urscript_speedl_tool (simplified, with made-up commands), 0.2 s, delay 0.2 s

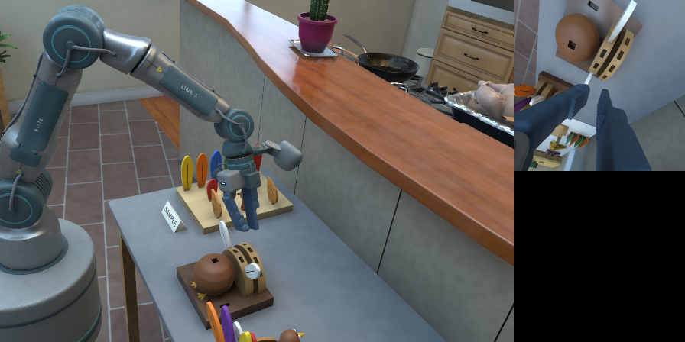R 46 703 913, 24 93 -29, 74 2 67, 18. Base. Camera 912, 4 52 86, 100 -9 0

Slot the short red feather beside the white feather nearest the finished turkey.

speedl(in_tool([0.128, 0.079, -0.043, -0.21, -0.38, -0.53]), a=5)
rq_move(205)
set_base([0.000, 0.000, 0.00])
